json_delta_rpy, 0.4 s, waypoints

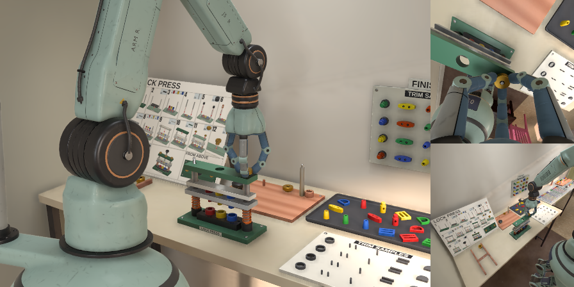R 332 -150 168, 0 0 -100, -34 -94 0, 21, tips 0 -19 145, 15 12 145, -16 9 145. Base. Camera -826 -505 610, 89 33 -30, 34 -94 -3

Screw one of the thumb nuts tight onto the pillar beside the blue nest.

{"arm": {"position": {"x": -0.8, "y": -0.2, "z": 0.8}, "rotation": {"roll": 0.0, "pitch": 0.0, "yaw": -8.4}, "grip": 0.11, "thumb": {"thumb_x": 1.0, "thumb_y": 21.5, "thumb_z": -12.0}, "index": {"index_x": -29.7, "index_y": -12.0, "index_z": -20.8}, "middle": {"middle_x": 24.3, "middle_y": -20.3, "middle_z": -21.0}}}
